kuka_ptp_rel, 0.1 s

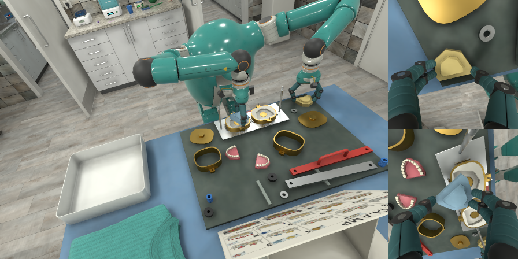R joints 130 63 -86 116 110 -83 -81, 425 -99 109, 0 0 -100, -94 34 0, 63, tips 0 -41 145, 12 42 146, -12 37 146. L joints 122 86 -94 132 -81 77 -48, 390 232 34, 1 2 -100, -46 -89 -2, 64, tips 0 41 145, 12 -40 146, -12 -40 147. Torso joints 399. Base. Camera 988 -393 686, -71 12 -70, 33 93 -18

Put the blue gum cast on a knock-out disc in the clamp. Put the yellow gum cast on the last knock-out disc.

R: PTP_REL {A1 -0.92, A2 -0.33, A3 1.09, A4 1.19, A5 -0.70, A6 -0.60, A7 -8.57}
R: GRIP(48.3)
L: PTP_REL {A1 -0.26, A2 -0.12, A3 -0.15, A4 -0.05, A5 -0.19, A6 -0.20, A7 0.01}
L: GRIP(48.9)
SET_torso({t1 1.2})
